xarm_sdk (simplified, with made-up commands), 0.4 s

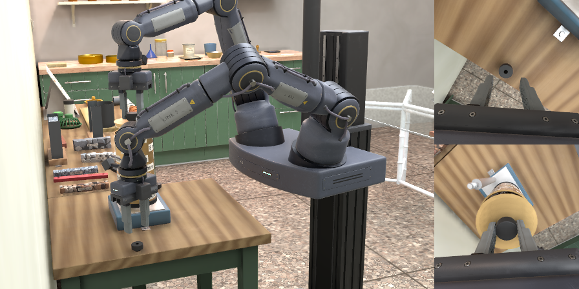R 519 -106 301, 0 0 -100, -75 66 0, 33. L 607 104 69, 0 0 -100, -95 -31 0, 43. Base. Camera 1042 1254 589, -49 -84 -25, -86 51 -2
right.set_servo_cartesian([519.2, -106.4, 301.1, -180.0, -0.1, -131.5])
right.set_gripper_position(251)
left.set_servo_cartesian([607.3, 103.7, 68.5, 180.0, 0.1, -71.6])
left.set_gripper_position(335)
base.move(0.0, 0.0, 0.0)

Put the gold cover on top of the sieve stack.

right.set_servo_cartesian([519.3, -108.4, 301.1, -179.9, -0.1, -131.5])
right.set_gripper_position(170)
left.set_servo_cartesian([607.4, 103.5, 68.8, 180.0, 0.1, -71.7])
